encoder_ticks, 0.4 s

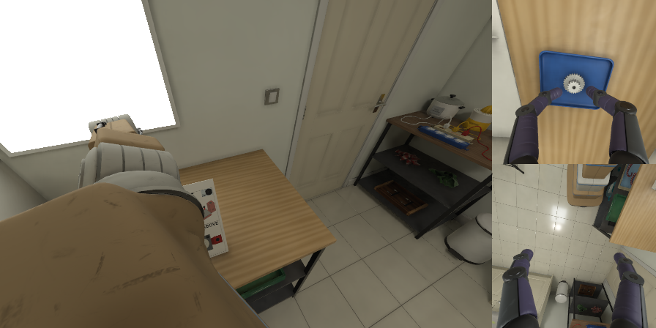R joints 150 -10 -147 63 -66 81 58, 410 -138 560, 0 0 -100, 0 100 0, 126, tips 0 -74 146, 0 74 147. L joints -31 81 -59 49 1 34 -11, -16 738 45, 0 -1 -100, 12 99 -1, 37, tips 0 27 146, 0 -27 147. Torso joints 683. Base. Head 57 40. Camera 59 76 722, 41 64 -65, 84 -54 0
3758,1932,380,2770,1291,2969,2704,126,0,-74,146,0,74,147,1693,2970,1373,2602,2064,2434,1926,37,0,27,146,0,-27,147,683,0,0,2048,2700,2505

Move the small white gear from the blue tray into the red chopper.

3758,1933,380,2770,1292,2968,2704,126,0,-74,146,0,74,147,1773,2918,1351,2531,1998,2448,1866,37,0,28,146,0,-27,147,683,0,0,2048,2700,2505
